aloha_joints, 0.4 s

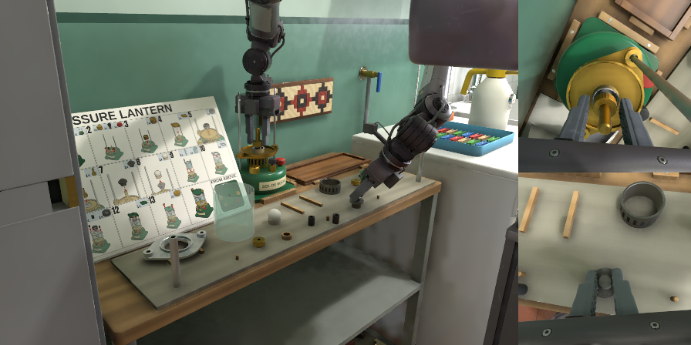R joints 63 30 -138 115 18 -69 -77, 319 -62 43, 57 13 -81, 22 -97 0, 17. L joints 86 -1 -117 47 -67 15 -103, 588 32 143, 0 0 -100, -91 -41 0, 34. Torso joints 835. Base. Camera -243 740 433, 72 -61 -33, -65 -76 0
[1.506, -0.024, -2.038, 0.817, -1.173, 0.260, -1.803, 0.31, 1.091, 0.521, -2.408, 2.009, 0.307, -1.203, -1.349, 0.15, 0.835, 0.000, 0.000, 0.000]

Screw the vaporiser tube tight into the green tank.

[1.455, -0.020, -1.914, 0.764, -1.249, 0.156, -1.347, 0.18, 1.091, 0.521, -2.407, 2.007, 0.306, -1.201, -1.348, 0.12, 0.835, 0.000, 0.000, 0.000]
